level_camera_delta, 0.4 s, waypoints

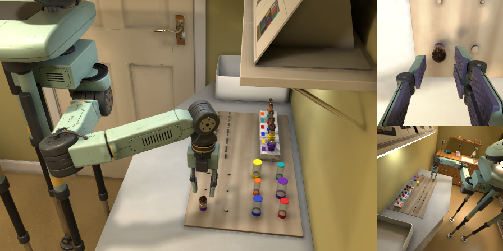R 23 773 790, 0 100 0, 99 0 -14, 38. Base. Camera 868, -2 57 82, 100 3 0

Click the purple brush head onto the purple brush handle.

R498561497499500500500 B500500500
